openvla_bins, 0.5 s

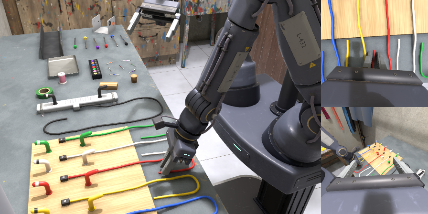R -32 -213 869, -35 82 -45, -93 -24 27, 110. L 13 167 833, -40 78 48, -14 -57 81, 15. Camera 639, 0 -82 -58

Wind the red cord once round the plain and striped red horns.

129 128 128 128 128 128 255 129 135 133 128 128 128 35
